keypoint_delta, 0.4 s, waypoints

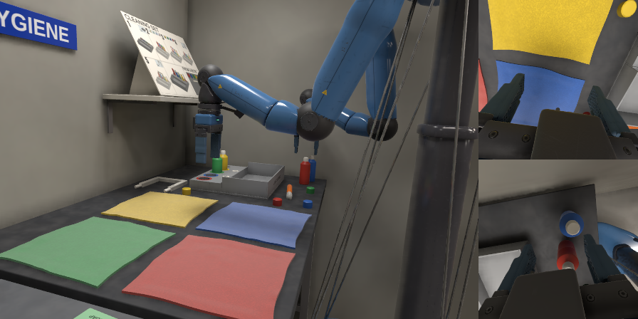R 293 177 1359, 6 98 20, 95 0 -30, 71. L -84 150 929, 0 100 0, 31 0 95, 94. Base. Camera 312, 1 17 99, 100 -4 0

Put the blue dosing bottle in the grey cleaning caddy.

R504503500501501502501500502 L500500500 B500500500
